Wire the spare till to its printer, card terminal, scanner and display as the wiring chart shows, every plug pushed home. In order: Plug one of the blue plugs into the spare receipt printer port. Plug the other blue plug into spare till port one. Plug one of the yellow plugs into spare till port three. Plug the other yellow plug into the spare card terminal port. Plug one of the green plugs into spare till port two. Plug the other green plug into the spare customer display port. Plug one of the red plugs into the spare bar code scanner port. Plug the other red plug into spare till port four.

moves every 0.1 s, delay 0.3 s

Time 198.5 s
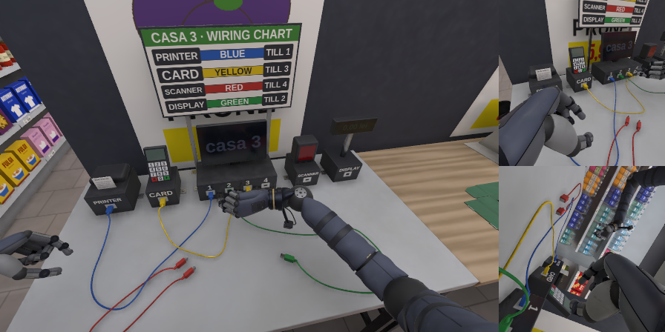C540 R482624362426521564433486427016t515525624i515569625m506543574r490540566l479539560e579621287 L398612308564576510503511401013t514473624i515433625m507456574r490460566l479461559e372590200 E488540

R493498489483502506500
R493498489483502506500
R493498489482502506500
R493499490482502506500
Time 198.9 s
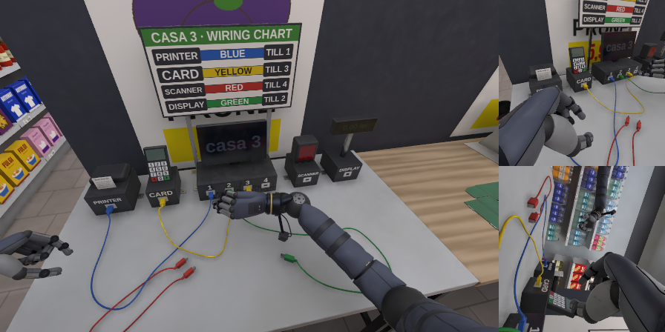C540 R479623357424529559435461435016t515525624i515569625m506543574r490540566l479539560e578623284 L398612308564576510503511401013t514473624i515433625m507456574r490460566l479461559e372590200 E488540

R496499493488501504500
R499499497495500502500
R500500499
hold
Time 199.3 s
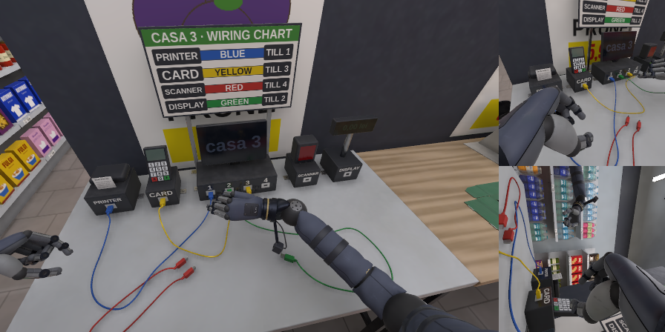C540 R476623353423537553437441449016t515525624i515569625m506543574r490540566l479539560e578624282 L398612308564576510503511401013t514473624i515433625m507456574r490460566l479461559e372590200 E488540

hold
R498499497495501501500
R496499493488502504500
R494499491484502505500
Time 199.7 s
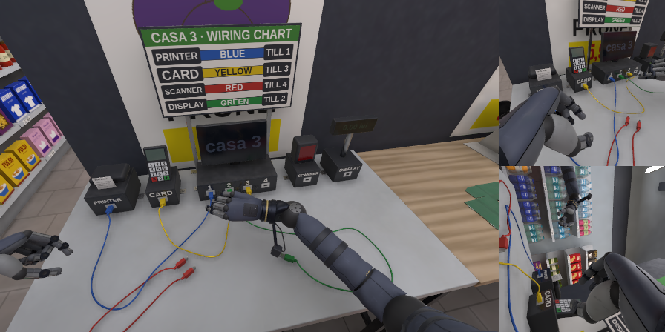C540 R475623351423538551438438452016t515525624i515569625m506543574r490540566l479539560e578625281 L398612308564576510503511401013t514473624i515433625m507456574r490460566l479461559e372590200 E488540

R493499490482502505500
R493499490482503505500
R494500491482504504500
R494500491482503504500
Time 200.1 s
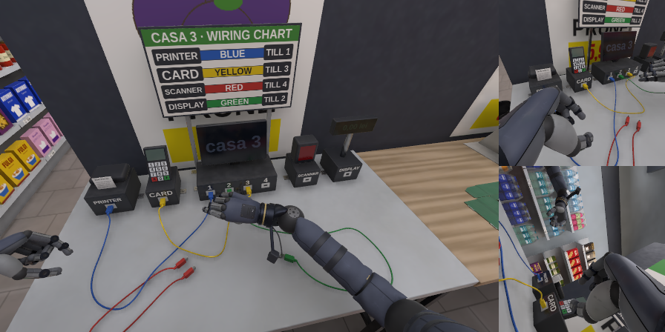C540 R473623348421543544441425469016t515525624i515569625m506543574r490540566l479539560e578625279 L398612308564576510503511401013t514473624i515433625m507456574r490460566l479461559e372590200 E488540

R494500491483503505500
R494500491483504504500e503501495
R494500491482504504500e505498499
R494499491482504504500e508495504
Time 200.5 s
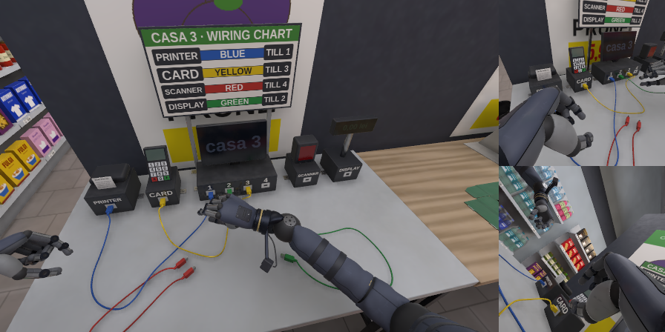C540 R470623343420549535446416494016t515525624i515569625m506543574r490540566l479539560e580626278 L398612308564576510503511401013t514473624i515433625m507456574r490460566l479461559e372590200 E488540

R494500492483505503500
R494500492483505503500
R494500491483505503500
R494500492483506502500
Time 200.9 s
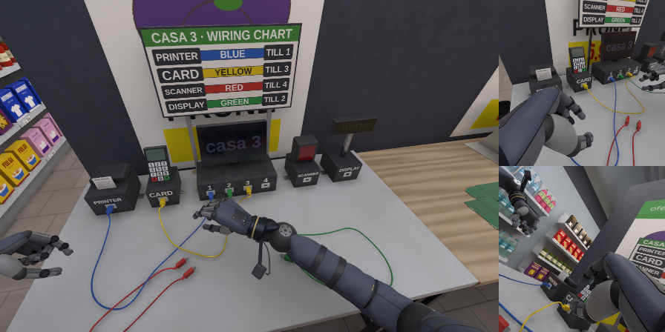C540 R467623339420553527451415521016t515525624i515569625m506543574r490540566l479539560e583624279 L398612308564576510503511401013t514473624i515433625m507456574r490460566l479461559e372590200 E488540

R494501492483507502500
R495501493483507502500
R495501493483507501500
R495501493483507501500
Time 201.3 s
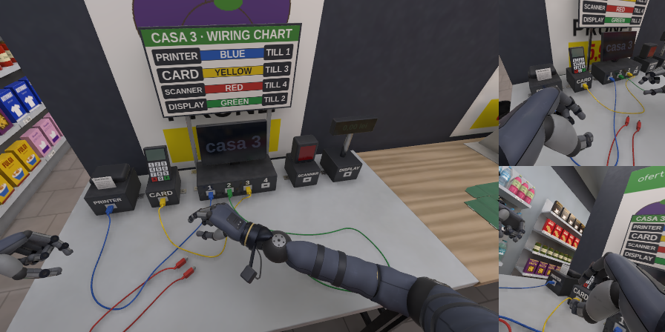C540 R464623335419556520458423547016t515525624i515569625m506543574r490540566l479539560e589614290 L398612308564576510503511401013t514473624i515433625m507456574r490460566l479461559e372590200 E488540

R495501493483508501500
R495501493484508501500
R495501493484509500500
R496501494484510499500e490499508
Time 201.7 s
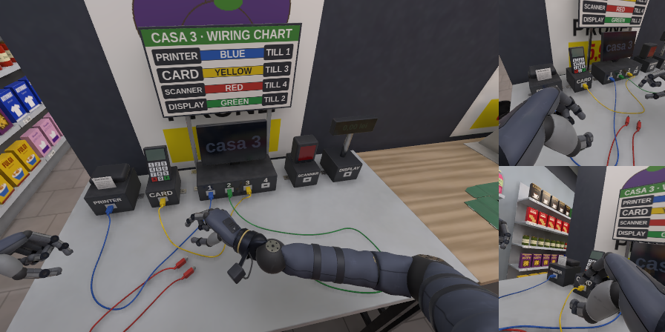C540 R462624332420558514467438571016t515525624i515569625m506543574r490540566l479539560e588610296 L398612308564576510503511401013t514473624i515433625m507456574r490460566l479461559e372590200 E488540

R496501494485510499500e488500506
R495501494485510499500e486504503
R495501495485511499500e484506502
R496501495486512499500e482508501
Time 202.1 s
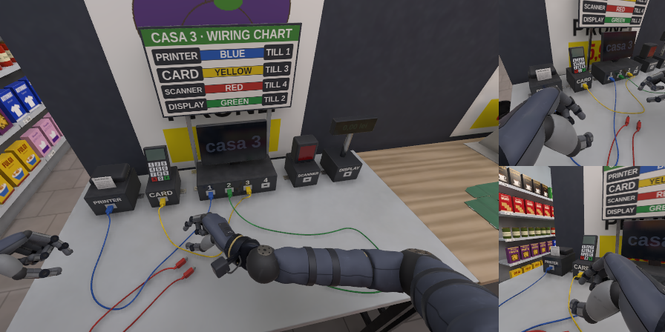C540 R460625329421561511477455586016t515525624i515569625m506543574r490540566l479539560e585610298 L398612308564576510503511401013t514473624i515433625m507456574r490460566l479461559e372590200 E488540

R496500495487513498500
R497500495487513497500
R497501496487513497500
R497501497488514496500
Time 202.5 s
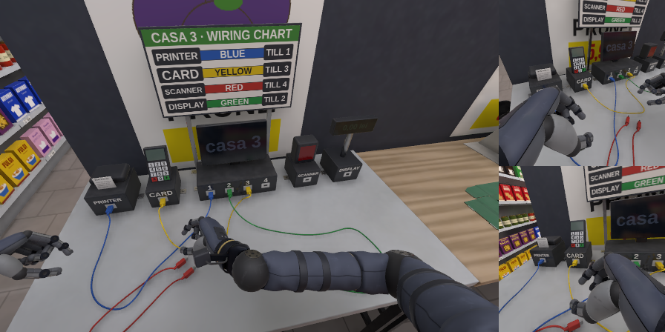C540 R458625327424564511493476597016t515525624i515569625m506543574r490540566l479539560e578612299 L398612308564576510503511401013t514473624i515433625m507456574r490460566l479461559e372590200 E488540

R497500497490514495500
R497500498491514495500e471505499
R498501499493512496500
R499500499495510497500
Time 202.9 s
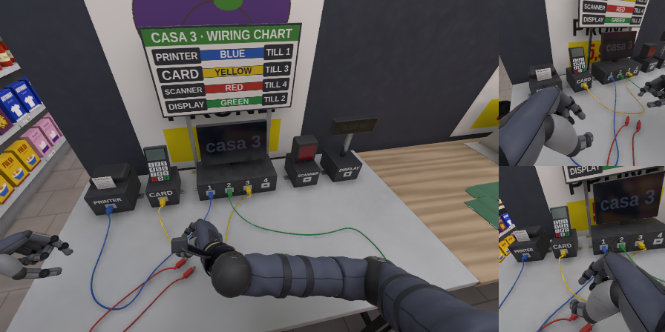C540 R457626325431571514515496599016t515525624i515569625m506543574r490540566l479539560e564618298 L398612308564576510503511401013t514473624i515433625m507456574r490460566l479461559e372590200 E488540

R500500499496507497500
R500500499498504498500
R500500500
hold
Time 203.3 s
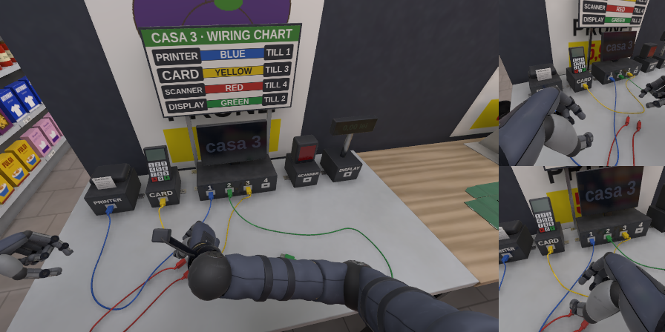C540 R457626325437576517530504595016t515525624i515569625m506543574r490540566l479539560e555619297 L398612308564576510503511401013t514473624i515433625m507456574r490460566l479461559e372590200 E488540

R500499500500500500500
hold
hold
B500500502
R500500500 B500500507
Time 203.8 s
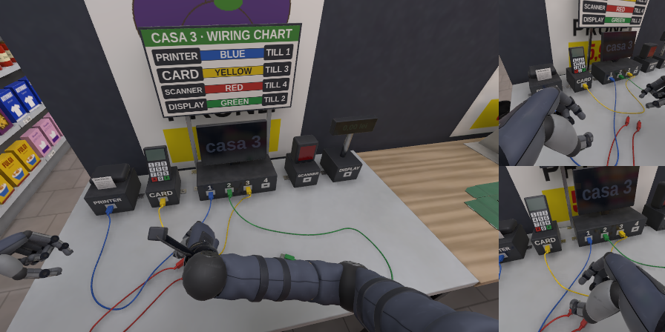C540 R457626325438576518532504595016t515525624i515569625m506543574r490540566l479539560e553619297 L398612308564576510503511401013t514473624i515433625m507456574r490460566l479461559e372590200 E488540

B500500515
B500500523
L499500499 B500500531
R499500499 B500500537
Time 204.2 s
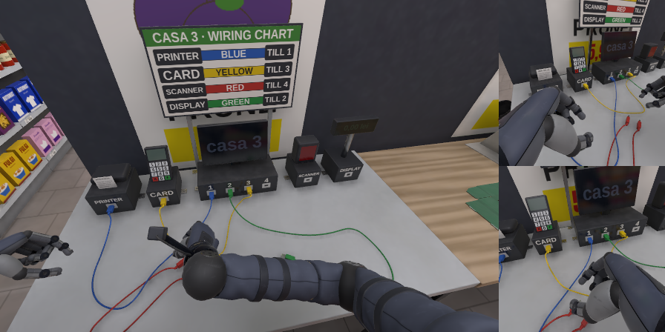C540 R457626325438576518532504595016t515525624i515569625m506543574r490540566l479539560e553619297 L398612308564576510503511401013t514473624i515433625m507456574r490460566l479461559e372590199 E488540

B500500544
B500500550
L500500499 B500500556
L499500499500499500500 B500500561
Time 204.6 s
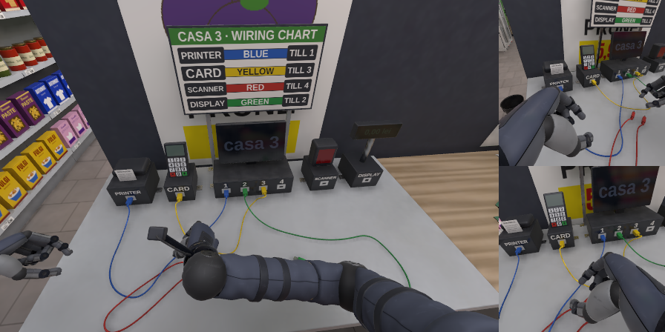C540 R457626325438576518532504595016t515525624i515569625m506543574r490540566l479539560e552619298 L398612308564576510503511401013t514473624i515433625m507456574r490460566l479461559e372590198 E488540

B500500565
L500499499 B500500569
B500500573
B500500577
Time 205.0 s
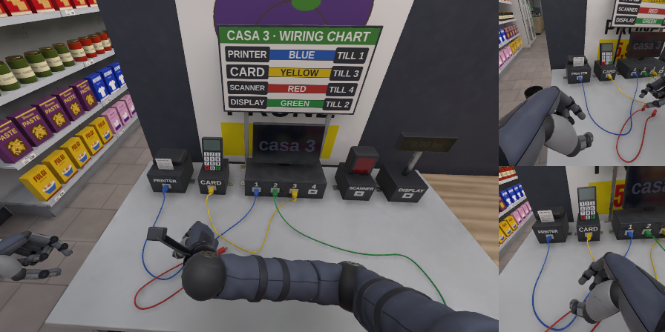C540 R457626325438576518532504595016t515525624i515569625m506543574r490540566l479539560e553619297 L398613307564576511504511401013t514473624i515433625m507456574r490460566l479461559e372590200 E488540

R499500500 B500500579
B500500581
B500500582
B500500582
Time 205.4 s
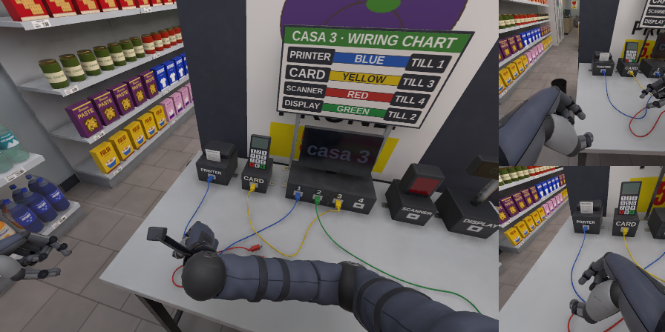C540 R457626325438576518532504595016t515525624i515569625m506543574r490540566l479539560e553619297 L398612307564576511504511401013t514473624i515433625m507456574r490460566l479461559e372590199 E488540

B500500581
B500500580
B500500578
B500500576
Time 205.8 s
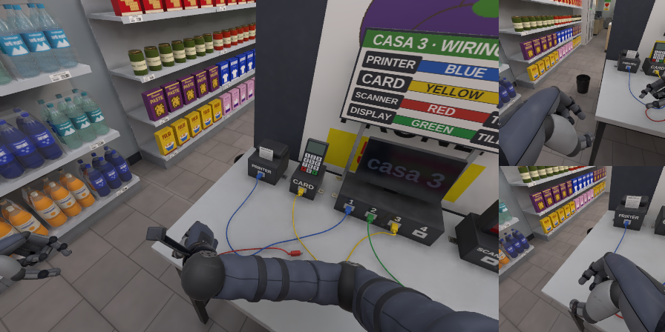C540 R456627325438576518532504595016t515525624i515569625m506543574r490540566l479539560e553619297 L398612307564576511504511401013t514473624i515433625m507456574r490460566l479461559e372590199 E488540

B500500572
B500500568
B500500564
B500500559
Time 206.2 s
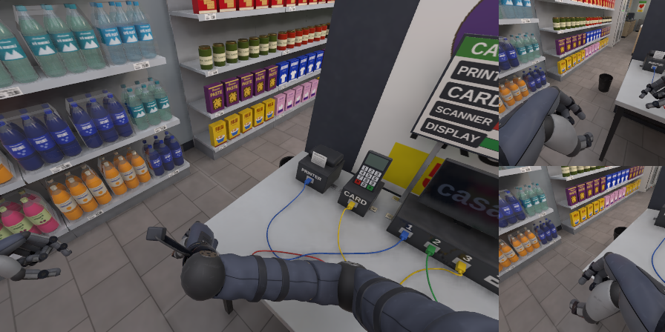C540 R456627325438576518532504595016t515525624i515569625m506543574r490540566l479539560e553619297 L398612307564576511504511401013t514473624i515433625m507456574r490460566l479461559e372590199 E488540

R501499500 B500500553
L501500500 B500500548
R501500500 L501500501 B500500541
B500500534
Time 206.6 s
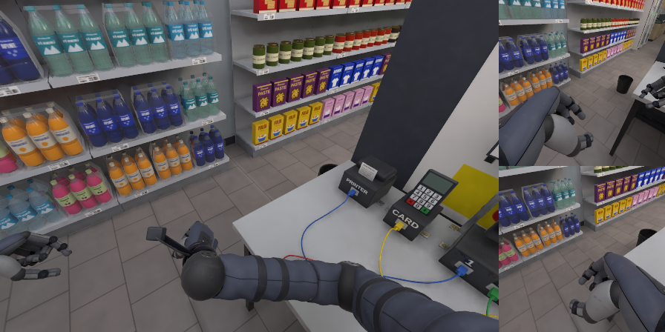C540 R456627325438576518532504595016t515525624i515569625m506543574r490540566l479539560e553619297 L398612307564576511504511401013t514473624i515433625m507456574r490460566l479461559e372590200 E488540

R501500500 B500500527
B500500520
R501500500 B500500513
R501500501 L502500501500501500500
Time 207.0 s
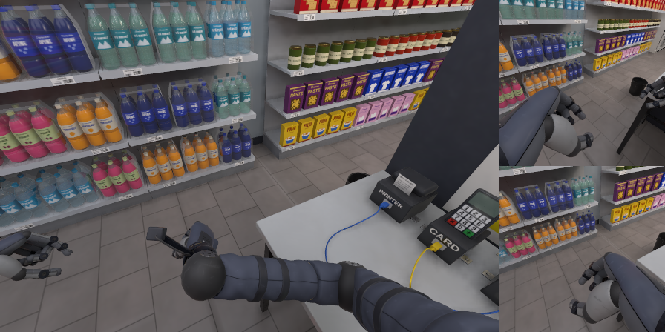C540 R456626325438576518532504595016t515525624i515569625m506543574r490540566l479539560e552619297 L398612307564576511504511401013t514473624i515433625m507456574r490460566l479461559e373590199 E488540

R501500501 B495500501
B485500499
B474500499
B464500499
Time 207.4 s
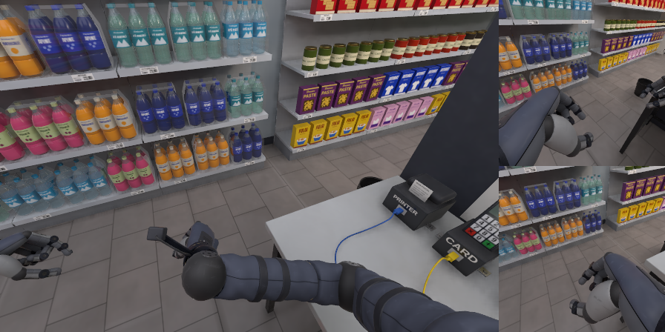C540 R457626325438576518532504595016t515525624i515569625m506543574r490540566l479539560e554619296 L398613308564576510503511401013t514473624i515433625m507456574r490460566l479461559e372590199 E488540

B454500500
B447500500
L500499499 B441500500
B437500499
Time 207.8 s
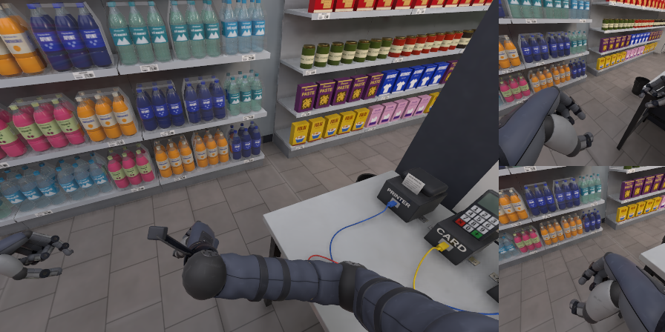C540 R457626325438576518532504595016t515525624i515569625m506543574r490540566l479539560e554619293 L398613308564576510503511401013t514473624i515433625m507456574r490460566l479461559e373590197 E488540

B436500499
B436500499
B438500500
B443500500
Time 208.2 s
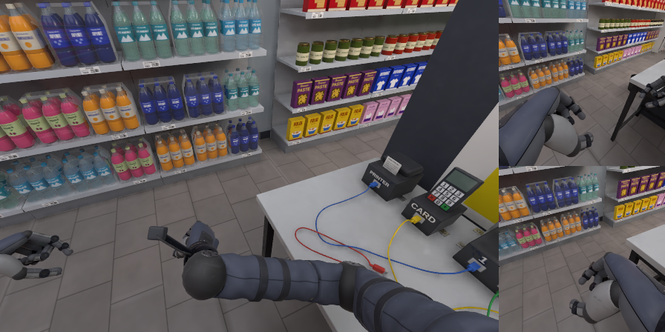C540 R457626325438576518532504595016t515525624i515569625m506543574r490540566l479539560e554619293 L398612308564576510503511401013t514473624i515433625m507456574r490460566l479461559e373590197 E488540

B450500500
B458500500
B467500500
B477500500
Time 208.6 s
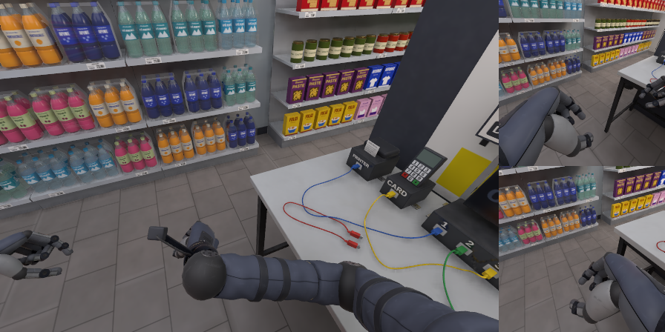C540 R457626325438576518532504595016t515525624i515569625m506543574r490540566l479539560e553619297 L398612308564576510503511401013t514473624i515433625m507456574r490460566l479461559e372590201 E488540

B488500500
B497500498
B501500492
B501500485
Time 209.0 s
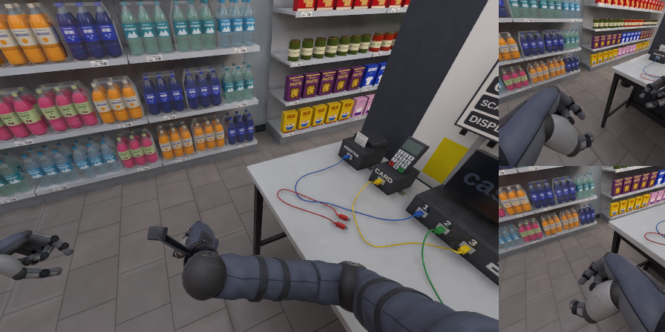C540 R457626325438576518532504595016t515525624i515569625m506543574r490540566l479539560e553619297 L398612308564576511503511401013t514473624i515433625m507456574r490460566l479461559e372590201 E488540

B500500477
B500500470
R502499499 B500500463
L501500501 B500500457
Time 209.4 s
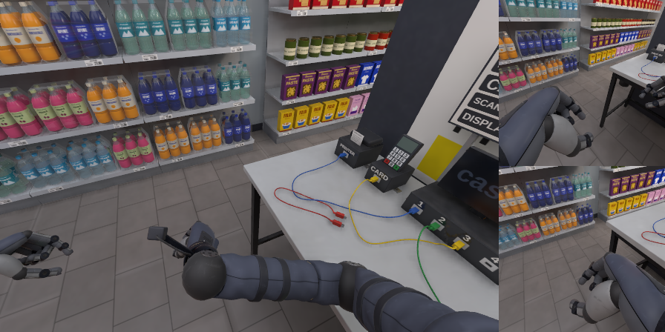C540 R457627325438576518532504595016t515525624i515569625m506543574r490540566l479539560e555619296 L398613308564576510503511401013t514473624i515433625m507456574r490460566l479461559e372590201 E488540

B500500451
L501500501 B500500445
R501500500 B500500440
B500500435
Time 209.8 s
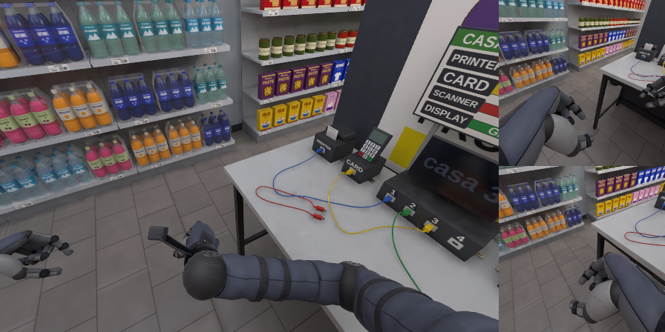C540 R457626325438576518532504595016t515525624i515569625m506543574r490540566l479539560e555619295 L398612308564576510503511401013t514473624i515433625m507456574r490460566l479461559e372590203 E488540

R501500500500501500500 B500500431
L501500500 B500500427
R500500500 B500500424
B500500422
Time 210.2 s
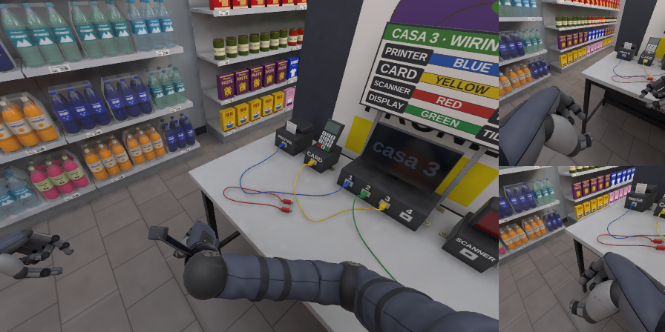C540 R457626325438576518532504595016t515525624i515569625m506543574r490540566l479539560e556619295 L398612308564576510503511401013t514473624i515433625m507456574r490460566l479461559e372590204 E488540

B500500420
B500500419
B500500418
B500500418
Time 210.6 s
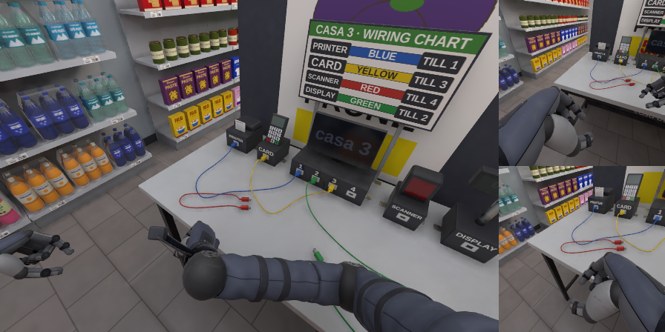C540 R457626325438576518533504594016t515525624i515569625m506543574r490540566l479539560e556619295 L399612308564576510503511401013t514473624i515433625m507456574r490460566l479461559e372590205 E488540

B500500419
B500500421
B500500423
B500500426
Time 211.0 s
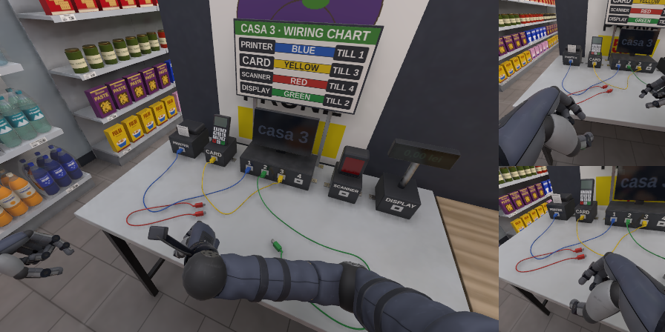C540 R457626325438576518533504594016t515525624i515569625m506543574r490540566l479539560e556619295 L399612308564576510503511401013t514473624i515433625m507456574r490460566l479461559e372590204 E488540

B500500429
B500500433
B500500438
B500500444
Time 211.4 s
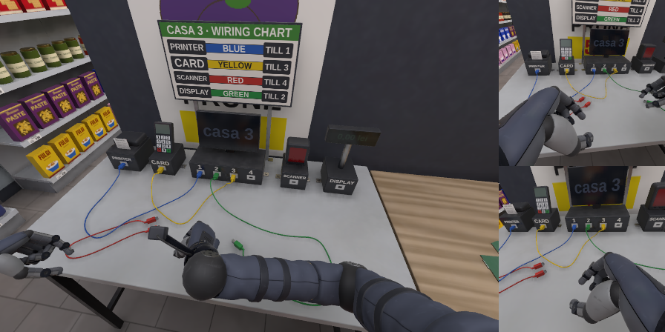C540 R457626325438576518533504594016t515525624i515569625m506543574r490540566l479539560e556619295 L399612308564576510503511401013t514473624i515433625m507456574r490460566l479461559e372590204 E488540

B500500449
B500500455
B500500462
R499500499 B500500469
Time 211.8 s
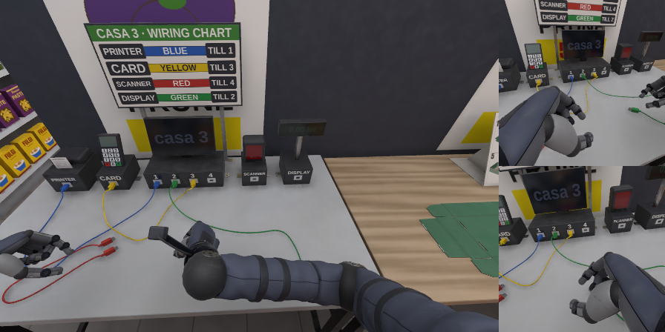C540 R457626325438576518533504594016t515525624i515569625m506543574r490540566l479539560e553619296 L399612308564576510503511401013t514473624i515433625m507456574r490460566l479461559e372590200 E488540

L499500499 B500500475
B500500482
R499500500500499500500 L499500499 B500500490
hold
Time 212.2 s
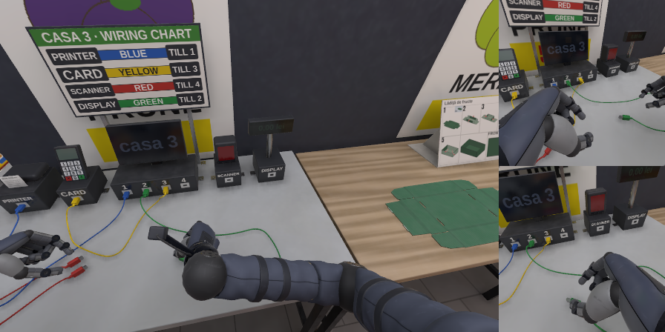C540 R457626325438576518533504594016t515525624i515569625m506543574r490540566l479539560e554619296 L399612308564576510503511401013t514473624i515433625m507456574r490460566l479461559e372590201 E488540

hold
R503509498500499500500 B500500500
R506518496500498499500
R507524496500498499500
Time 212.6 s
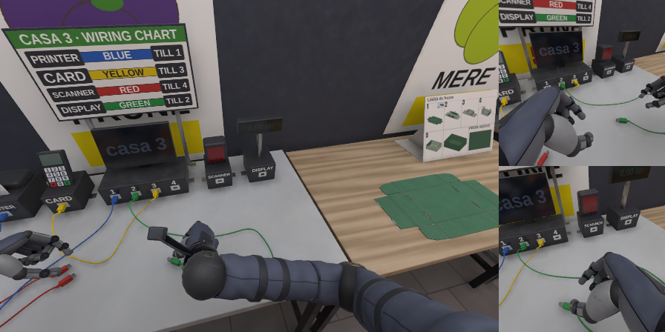C540 R457627325438576518532504595016t515525624i515569625m506543574r490540566l479539560e553619296 L398612308564576510503511401013t514473624i515433625m507456574r490460566l479461559e372590200 E488540

R504525498500498499500
R501522499e507502496
R499515499
R499508500
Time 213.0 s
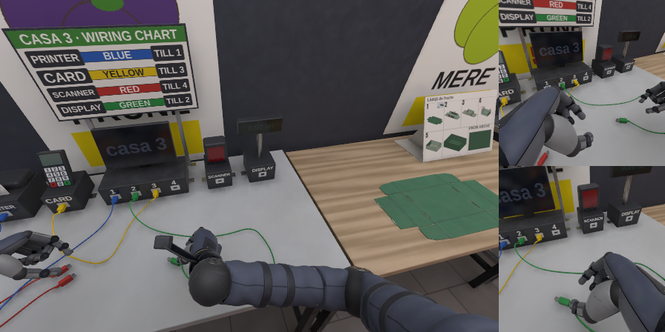C540 R458633324438577516530504595016t515525624i515569625m506543574r490540566l479539560e557621294 L398612308564576510503511401013t514473624i515433625m507456574r490460566l479461559e372590200 E488540

hold
hold
hold
R495507501500500501500
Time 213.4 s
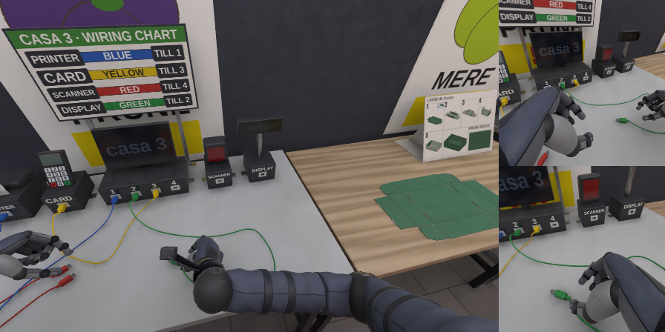C540 R458641323438577516529504596016t515525624i515569625m506543574r490540566l479539560e559622292 L398613308564576510503511401013t514473624i515433625m507456574r490460566l479461559e372590200 E488540

R489515503501501502500
R485519505
R483520506500501501500
R485519505500501501500e488501498
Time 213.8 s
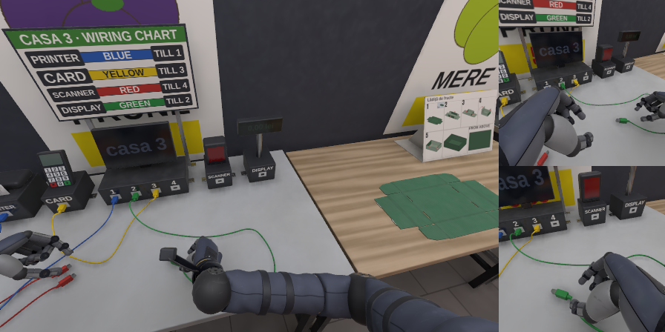C540 R456644324437576516529504596016t515525624i515569625m506543574r490540566l479539560e558623291 L398613308564576510503511401013t514473624i515433625m507456574r490460566l479461559e372590200 E488540

R489515504e491500500
R493509503
R495506501
R497503500
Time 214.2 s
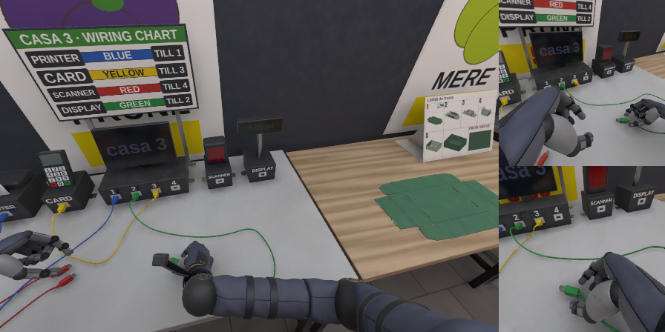C540 R450652326437576517530503595016t515525624i515569625m506543574r490540566l479539560e553624290 L398613308564576510503511401013t514473624i515433625m507456574r490460566l479461559e372590200 E488540

hold
hold
Rt500504500i500496500
Ri500495500
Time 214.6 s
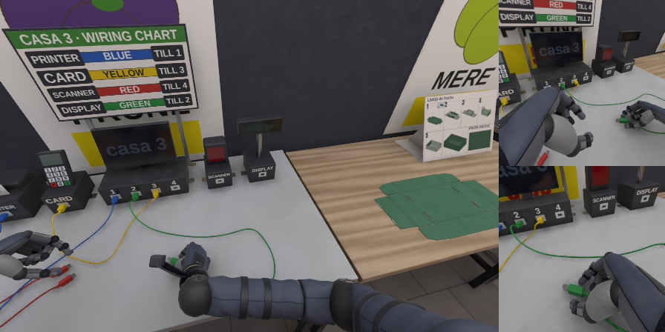C540 R448653327437575517530503595016t515525624i515569625m506543574r490540566l479539560e551624290 L398613308564576510503511401013t514473624i515433625m507456574r490460566l479461559e372590200 E488540

Rt500504500i500495500
Rt500504500i500494500
Rt500504500i500494500
Rt500504500i500494500
Rt500504500i501494500
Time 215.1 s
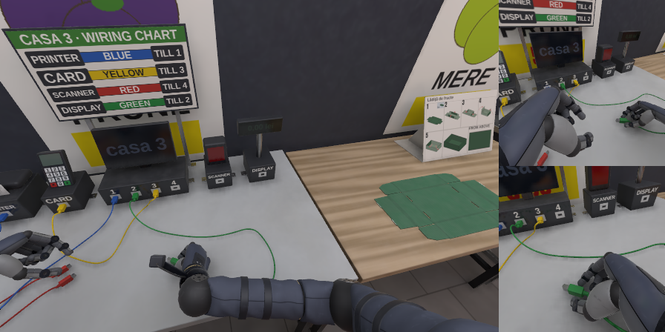C540 R448653327437575517530503595009t515530624i516564626m506544574r490540566l479539560e551624290 L398613308564576510503511401013t514473624i515433625m507456574r490460566l479461559e372590200 E488540

Rt500504500
Rt500505498i501493497m500500499
Rt501511496i502487495m500500497r500500497l500500498
R500500501t501514495i502485494l501500497
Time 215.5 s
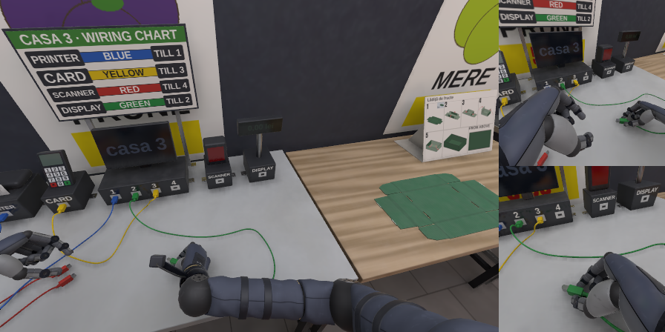C540 R448653327437576517530503595003t515533625i516559627m506544574r490540566l479539560e551624290 L398613308564576510503511401013t514473624i515433625m507456574r490460566l479461559e372590200 E488540

R500496500t501509497i501492497m500500497r500500497
R500491500t501507498i501494498m500500497r500500497l501501497
R500486500m500500497r500500497
R500481501i501493498m500500497r500500497l500500498
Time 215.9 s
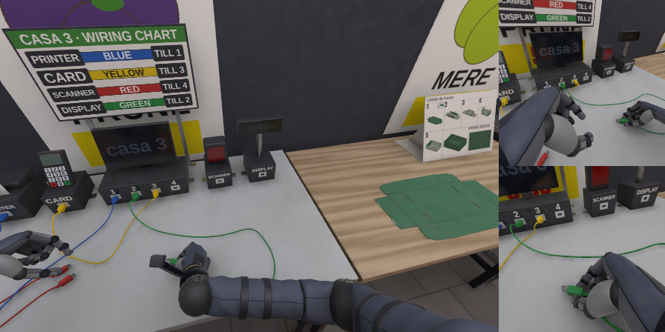C540 R448653327437576517530504595002t515533624i516557625m506544571r490540563l479539557e551624290 L398613308564576510503511401013t514473624i515433625m507456574r490460566l479461559e372590200 E488540

R500477501m500500497r500500497l500500498e498495508
R500477500e498494508
R500481500m500500497r500501498l500501498e497496506
R500485500e497497504
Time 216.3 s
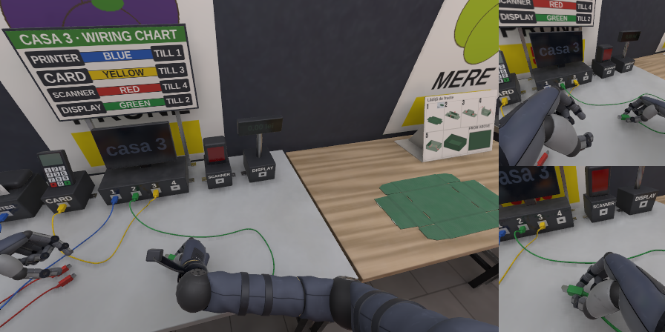C540 R448645327437575517530504595003t515533624i516558626m506544568r490540560l479539554e550623292 L398613308564576510503511401013t514473624i515433625m507456574r490460566l479461559e372590200 E488540

R500492500
R500497500m500501498r499501499l500501499
hold
hold
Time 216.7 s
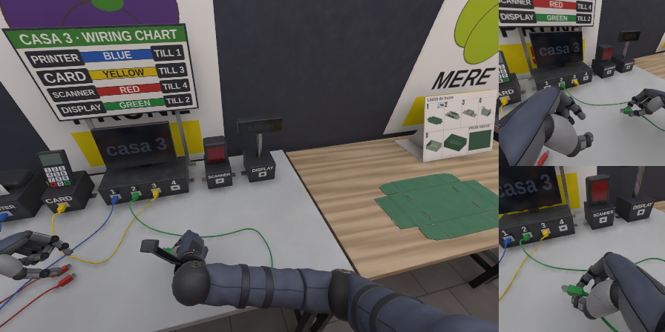C540 R448639327437576517530504595003t515533624i516558626m506544565r490541558l479540552e549621294 L398613308564576510503511401013t514473624i515433625m507456574r490460566l479461559e372590200 E488540

R506492504499503507500
R512486508498506513500
R517488511497508515500
R519491514496508516500e523504493
R522495518496507517500e528503493
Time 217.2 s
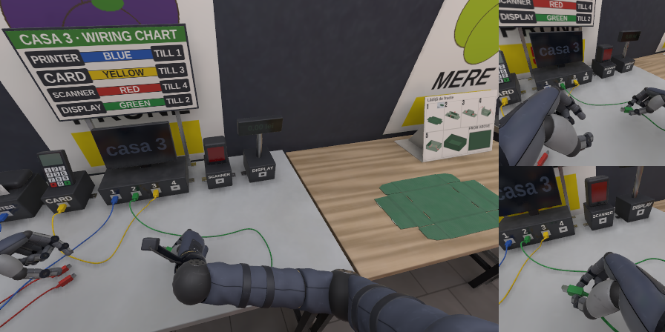C540 R450636328432571519533507594003t515533624i516558626m506545563r490542557l478541552e553622292 L398613308564576510503511401013t514473624i515433625m507456574r490460566l479461559e372590200 E488540

R524497521495506517500e531502492
R528497523494506517500e532500492
R530498525494506516500e533498492
R532500527493505516500e532495493
